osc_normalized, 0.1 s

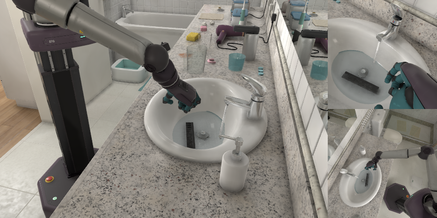R 542 280 941, -40 2 -92, 49 85 -20, 29, tips 16 16 107, 16 78 107, 7 43 74, -10 40 66, -21 39 59. Camera 1200 -149 1425, -74 41 -54, 49 87 -1

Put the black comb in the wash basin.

done
